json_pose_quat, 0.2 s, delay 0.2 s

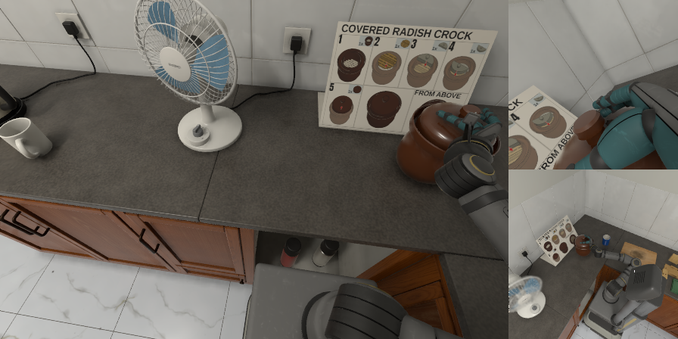R 496 -238 198, 98 12 -18, 13 -99 3, 81, tips 13 -9 104, 18 89 104, 3 88 105. Base. Camera 12 169 553, 59 9 -80, 15 -99 0
{"arm": {"position": [0.496, -0.238, 0.198], "rotation": [0.029, -0.766, -0.059, -0.640], "gripper": 0.081, "thumb": [0.013, -0.009, 0.104], "index": [0.018, 0.089, 0.104], "middle": [0.003, 0.088, 0.105]}, "base": [0.000, 0.000, 0.000]}

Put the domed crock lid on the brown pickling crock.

{"arm": {"position": [0.459, -0.272, 0.233], "thumb": [0.013, -0.010, 0.104], "index": [0.019, 0.088, 0.105], "middle": [0.003, 0.089, 0.105]}}
